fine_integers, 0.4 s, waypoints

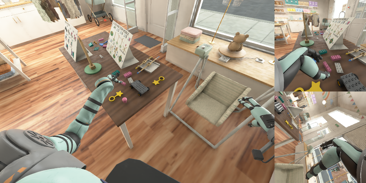R 505 -239 225, 63 1 -77, 65 53 54, 81, tips 13 -10 103, 18 89 104, 3 90 105. L 550 410 125, 67 -25 -70, -35 -94 1, 44, tips 13 -11 104, 17 -68 105, 3 -68 105. Base. Head 26 43. Camera 135 28 639, 55 33 -77, 44 -90 -6
50452,-23865,22539,12100,22007,4445,8060,1266,-1037,10329,1782,8902,10426,342,8966,10527,55006,40972,12459,27324,-4842,11413,4440,1267,-1069,10446,1741,-6778,10547,348,-6760,10545,0,0,0,4572,7580

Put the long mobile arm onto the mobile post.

50066,-23165,22919,12046,21964,4375,8060,1258,-1031,10331,1785,8896,10429,337,8960,10529,54656,41589,12358,27256,-4807,11444,4477,1295,-1023,10442,1744,-6786,10545,351,-6791,10539,4125,-1009,-17,4576,7580
